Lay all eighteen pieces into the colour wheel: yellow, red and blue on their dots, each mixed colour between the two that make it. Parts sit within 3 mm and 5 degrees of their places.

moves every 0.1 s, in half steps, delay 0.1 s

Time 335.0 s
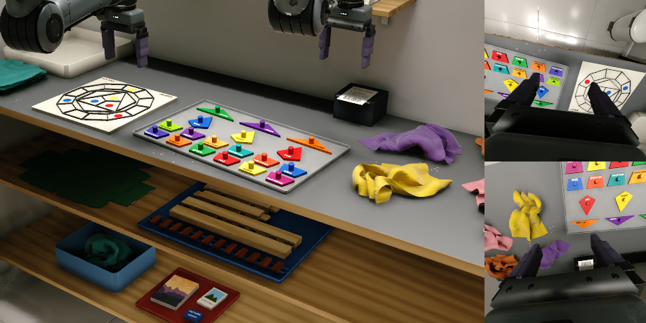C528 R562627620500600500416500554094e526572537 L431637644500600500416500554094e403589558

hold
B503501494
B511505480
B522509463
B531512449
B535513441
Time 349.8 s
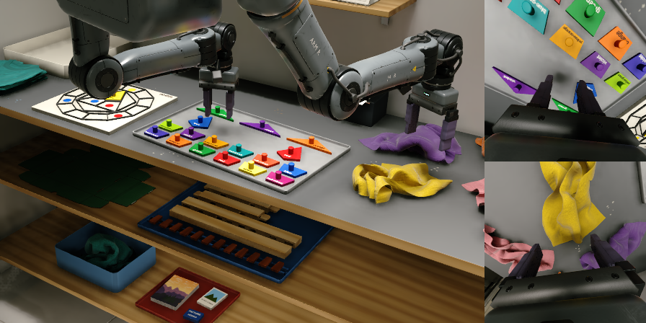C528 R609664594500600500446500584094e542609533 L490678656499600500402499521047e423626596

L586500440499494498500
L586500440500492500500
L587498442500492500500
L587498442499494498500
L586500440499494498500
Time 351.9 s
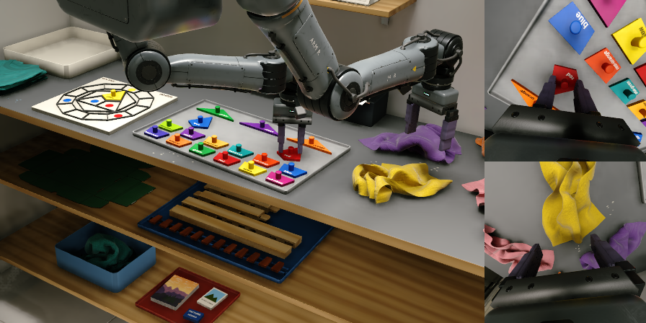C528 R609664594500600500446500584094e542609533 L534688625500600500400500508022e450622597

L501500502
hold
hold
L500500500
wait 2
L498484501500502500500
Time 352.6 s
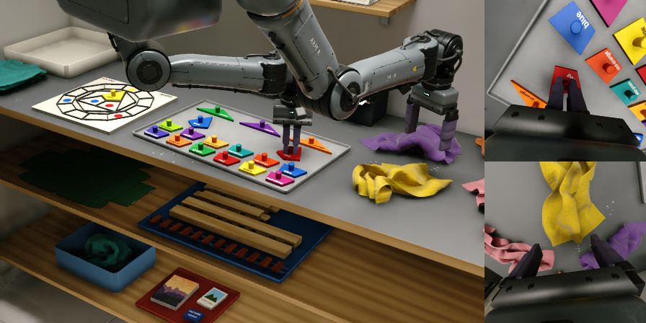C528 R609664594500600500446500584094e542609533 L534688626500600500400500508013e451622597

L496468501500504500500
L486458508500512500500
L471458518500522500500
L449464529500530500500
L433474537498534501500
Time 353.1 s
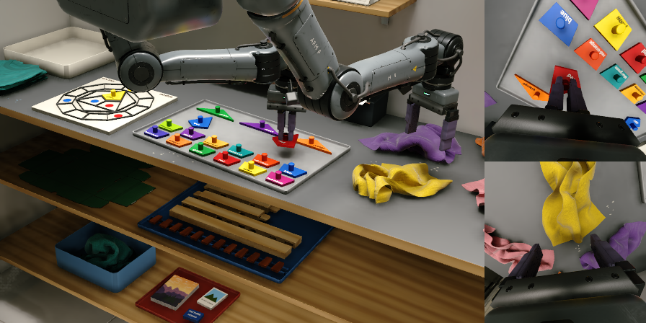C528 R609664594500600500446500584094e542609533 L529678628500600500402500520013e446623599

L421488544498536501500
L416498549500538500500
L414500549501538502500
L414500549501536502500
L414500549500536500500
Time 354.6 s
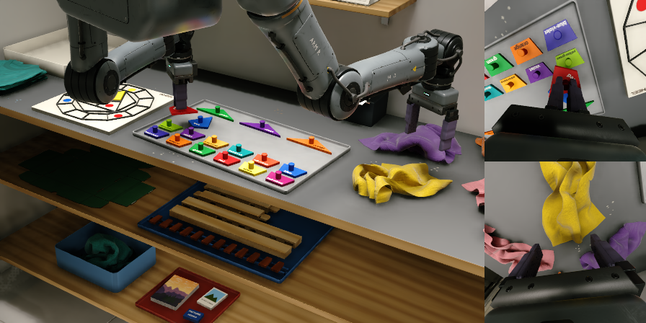C528 R609664594500600500446500584094e542609533 L457676670501600500473500596013e424626586

L414500549501538502500
L415498551501538502500
L414498549500536500500
L414500549500536500500
L414500549501538502500
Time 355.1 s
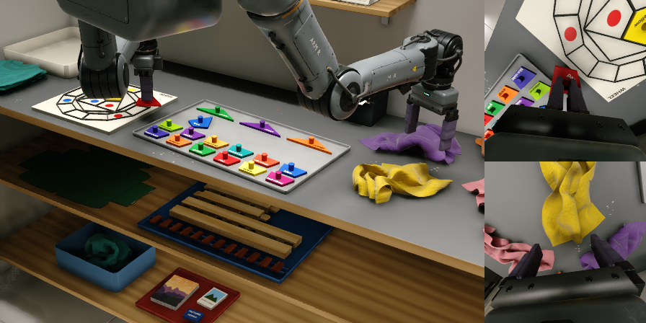C528 R609664594500600500446500584094e542609533 L435676682501600499505501600013e428626592

L414500549501538502500
L416500549502536499500
L425500545502534499500
L437502536501532502500
L454510525501526502500
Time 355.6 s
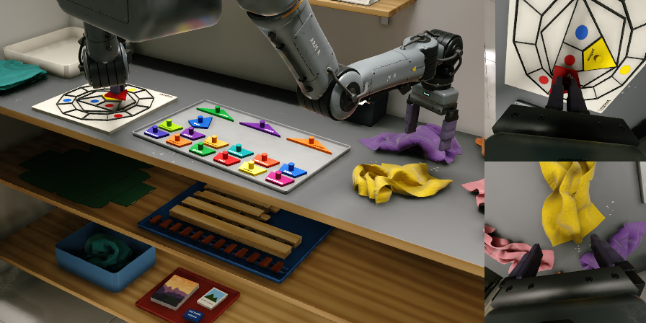C528 R609664594500600500446500584094e542609533 L412676695500600500542500591013e425625608

L472514516500518500500
L488510507
hold
hold
hold
hold
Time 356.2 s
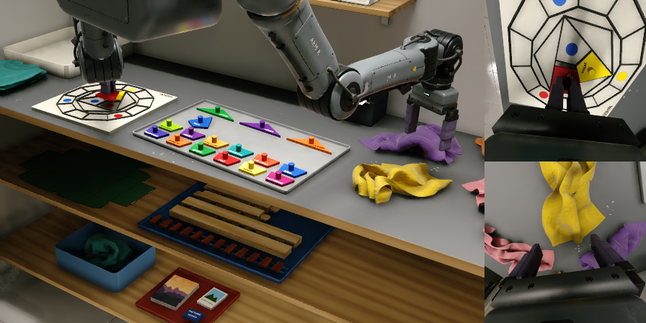C528 R609664594500600500446500584094e542609533 L408678698500600500549500587013e422624611

L500516500
L501532497
L501532497
L499524498
L498516501
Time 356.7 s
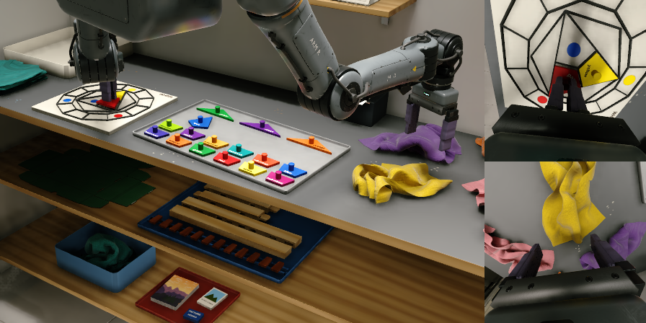C528 R609664594500600500446500584094e542609533 L408684697500600500549500587013e420624610

L501510502
L500506500
hold
hold
L500502500500500500534
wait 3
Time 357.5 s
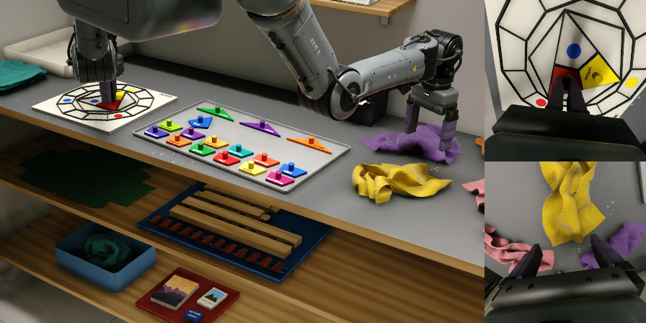C528 R609664594500600500446500584094e542609533 L408686697500600500549500587013e419624610

hold
hold
hold
hold
L502492499
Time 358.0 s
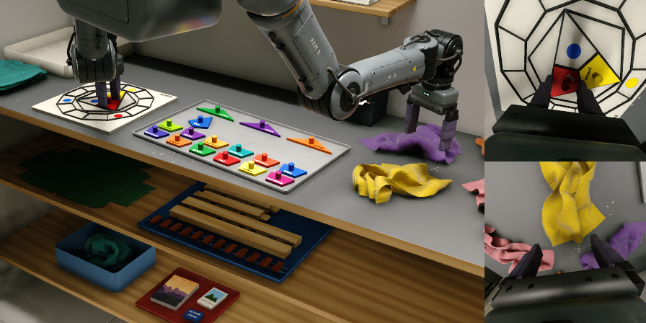C528 R609664594500600500446500584094e542609533 L408686697500600500549500587047e419624610

L504478499
L511466496
L522460491500498500500
L543470485
L566488476500496500500
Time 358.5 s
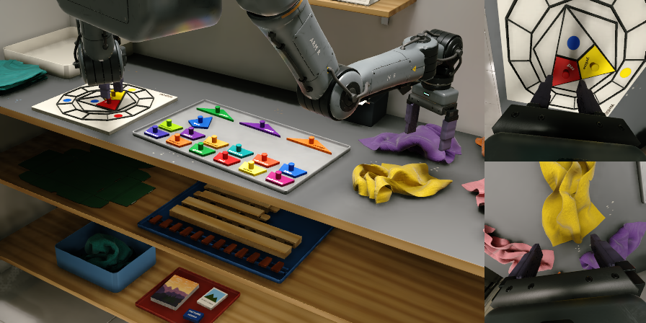C528 R609664594500600500446500584094e542609533 L413678695500600500548500588047e425625608

L584498467
L592502461500496500500
L595502462500496500500
L597500463500496500500
L597500463500496500500
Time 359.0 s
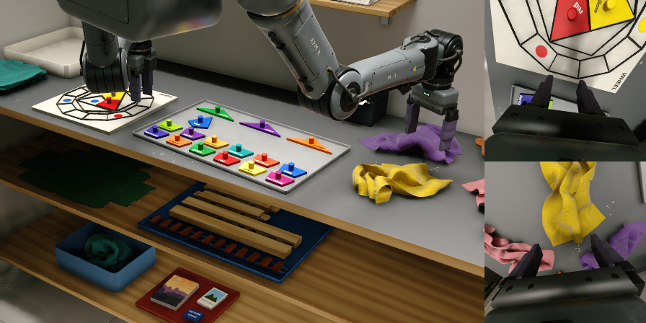C528 R609664594500600500446500584094e542609533 L438678685499600501544500590047e428626597

L595500462499496498500
L597500462499496498500
L597500463
L590506466500496500500
L579514471
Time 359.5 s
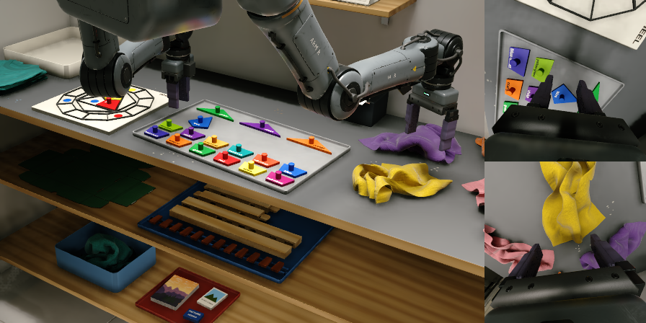C528 R609664594500600500446500584094e542609533 L462678676500600500542500591047e429626594

L559520476499498498500
L541520484499498498500
L524514490
hold
hold
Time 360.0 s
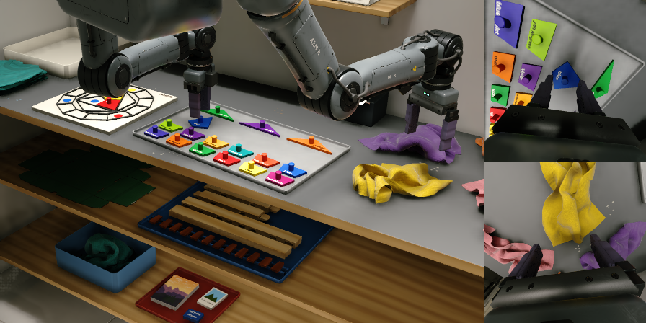C528 R609664594500600500446500584094e542609533 L475682671500600500540500592047e428626595

L500500500
hold
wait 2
L500520500500500500460
L499536498500500500460
L499528498500500500460
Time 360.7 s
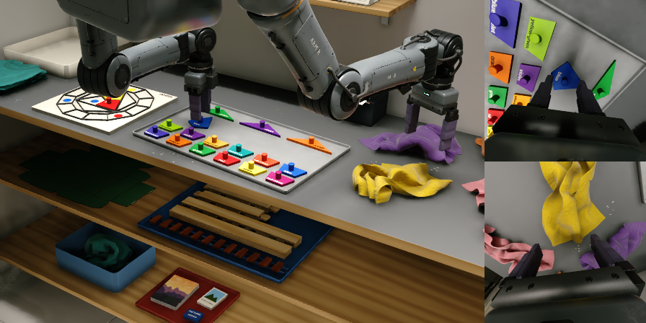C528 R609664594500600500446500584094e542609533 L475686671500600500540500592047e427626596

L499512498
L500504500500500500467
hold
hold
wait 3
L500484500500498500500
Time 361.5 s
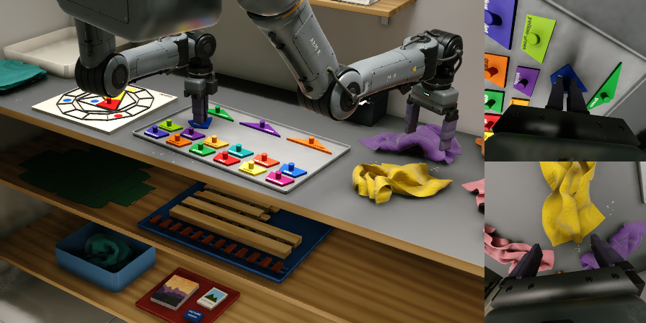C528 R609664594500600500446500584094e542609533 L475688671500600500540500592013e426626596

L498468501500494500500
L491458504500486500500
L483456507498478501500
L473464513498470501500
L462474517500466500500
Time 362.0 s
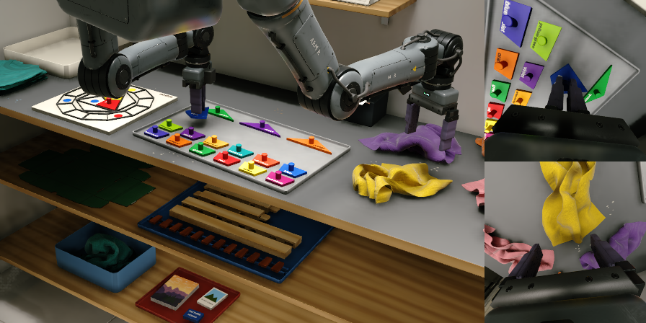C528 R609664594500600500446500584094e542609533 L472678672500600500527500596013e429626594

L454486520500464500500
L450496520501462502500
L451500522501462502500
L449500523500462500500
L449500523500464500500
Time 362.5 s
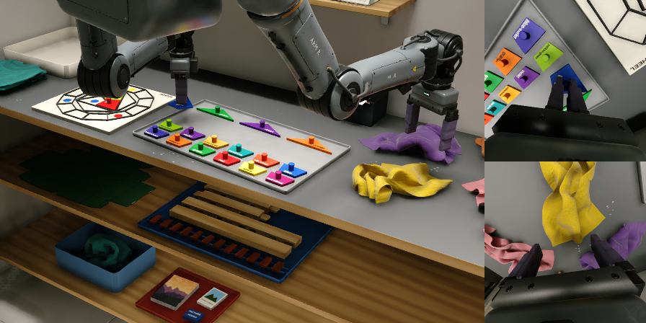C528 R609664594500600500446500584094e542609533 L461676677500600500495500600013e427626594

L451500522501464502500
L451500522501462502500
L449500523500462500500
L449500523500462500500
L451500522500464500500
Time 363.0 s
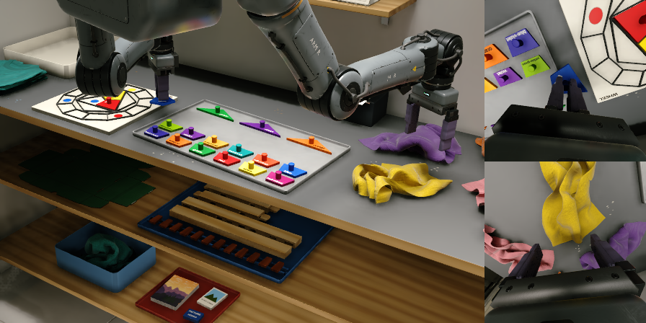C528 R609664594500600500446500584094e542609533 L445676684500600500457500590013e426626596

L451500522500464500500
L451500522501462502500
L450500520501462502500
L448500521500464500500
L451498522500464500500
